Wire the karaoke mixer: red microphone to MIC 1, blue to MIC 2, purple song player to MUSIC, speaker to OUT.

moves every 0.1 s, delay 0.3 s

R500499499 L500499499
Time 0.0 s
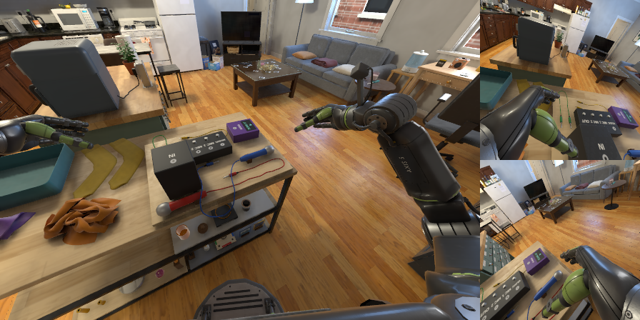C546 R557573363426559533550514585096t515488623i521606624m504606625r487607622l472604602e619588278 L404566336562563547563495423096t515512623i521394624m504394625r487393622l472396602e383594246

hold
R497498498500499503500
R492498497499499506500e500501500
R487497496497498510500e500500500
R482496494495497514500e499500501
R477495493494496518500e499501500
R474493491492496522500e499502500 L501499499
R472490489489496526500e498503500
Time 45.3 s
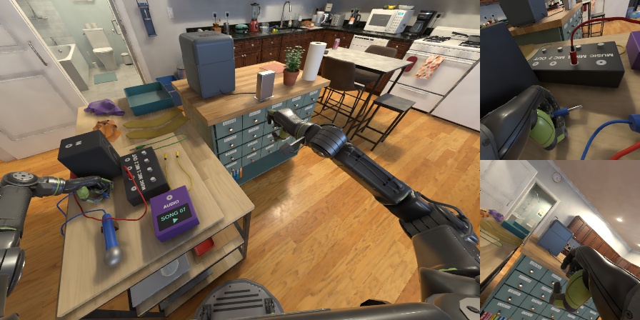C546 R534585371472577557466436569016t517525606i517569608m506543574r490540566l479539560e614591283 L373643337535593486462500407000t518463604i519440605m506456571r490460563l479461557e388591262

L501500499
Li502517489m500500497r500499497l500500498
hold
hold
Li504517490m500499498r500499499l500499499
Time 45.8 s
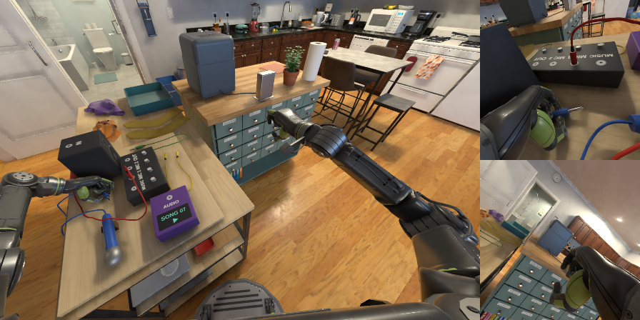C546 R535585371472577557466436569016t517525606i517569608m506543574r490540566l479539560e614591283 L373643337535593486462500407000t518463604i520439607m506456566r490459559l479460553e388591262

hold
hold
Lm500499499r499499499l500499499
L501499499
L501496498
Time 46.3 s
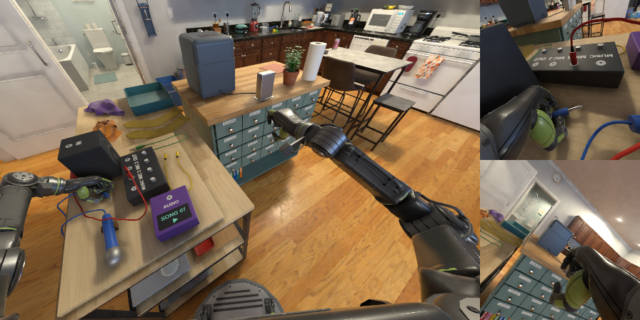C546 R534585371472577557466436569016t517525606i517569608m506543574r490540566l479539560e614591283 L373643337535593486462500407000t518463604i518440606m506455563r490458557l478459552e388591263

L502492497
L502483496500500501500
L502473496
L502468496503499505500
L502467497507498512500
L502470498508497516500
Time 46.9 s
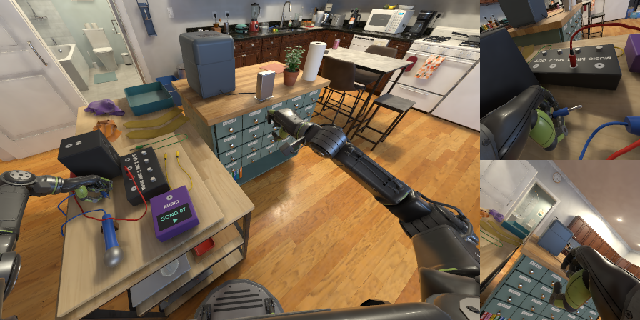C546 R534585371472577557466436569016t517525606i517569608m506543574r490540566l479539560e614591283 L374640336534593486462500407001t518463604i518440606m506455562r489458556l478458551e387591260

L502474500508497517500
L502479501508497517500
L501483502507496517500
L501485503506495517500
L502486504506495517500
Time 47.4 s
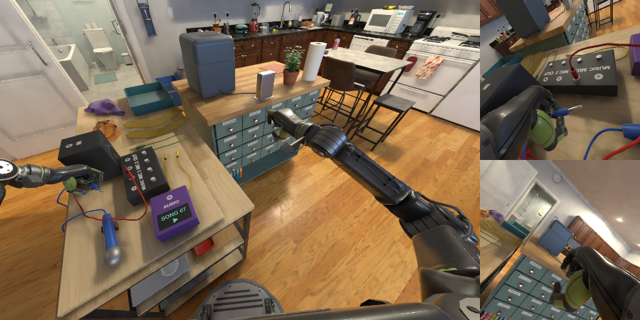C546 R535585371472577557466436569016t517525606i517569608m506543574r490540566l479539560e614591283 L373625336514599497466502406001t518463604i518440606m506455562r489458556l478458551e380589246

L503487506506495518500
L504488506505494518500
L505488507504493517500
L507489508503492517500
L508489509502491517500
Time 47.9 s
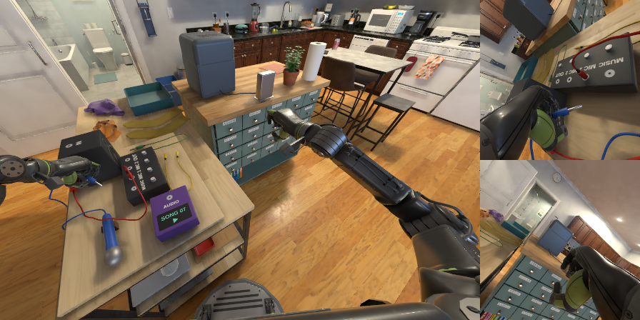C546 R535585371472577557466436569016t517525606i517569608m506543574r490540566l479539560e614591283 L372618338484598508473503404001t518463604i518440606m506455562r489458556l478458551e377584238

L509488510501491517500t500484490
L510488510501490517500
L511488511500489517500
L512488511499488516500
L513489512499488515500
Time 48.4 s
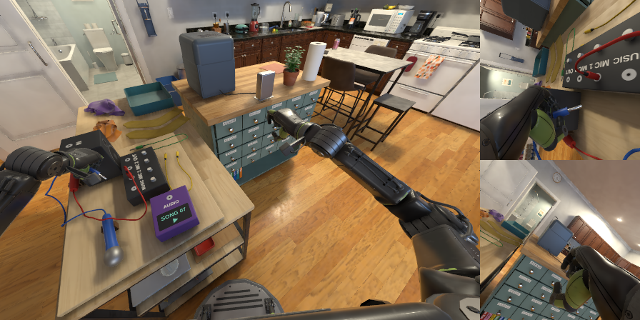C546 R534585371472577557466436569016t517525606i517569608m506543574r490540566l479539560e614591283 L375612344450586508487502401001t518463604i518440606m506455562r489458556l478458551e379587244

L513491512498487514500
L512492512498486514500
L512493512497486513500
L512495512496486512500
L512497512496485512500
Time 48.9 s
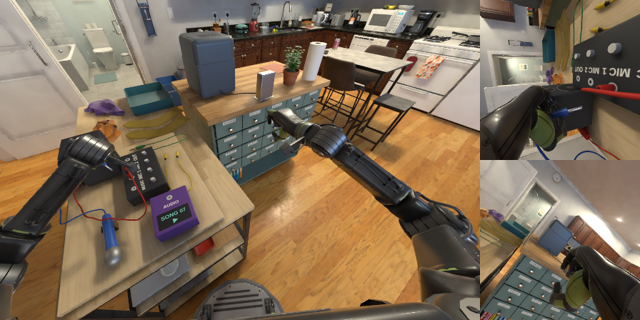C546 R534585371472577557466436569016t517525606i517569608m506543574r490540566l479539560e614591283 L380606350427568493510500400001t517463604i518440606m506455562r489458556l478458551e389593262

L511499512496484511500
L509501511496484510500
L508504509496484509500
L507507508496484509500
L505509508495484508500
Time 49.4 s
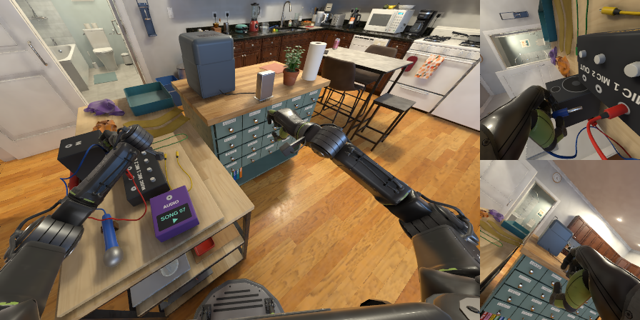C546 R534585371472577557466436569016t517525606i517569608m506543574r490540566l479539560e613591283 L385604356420550467537499407001t517463604i518440606m506455562r489458556l478458551e404594281

L504513506496487506500
L504518503498492504500
L503516501499496502500
L501507499
hold
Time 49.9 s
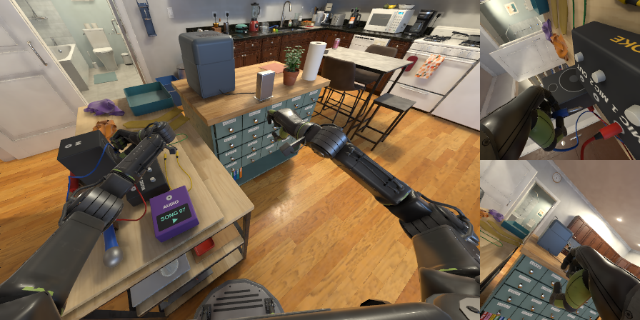C546 R534585371472577557466436569016t517525606i517569608m506543574r490540566l479539560e613591282 L389608359427534441563499422001t517463604i518440606m506455562r489458556l478458551e422589295

hold
hold
hold
L499499499
L498500499
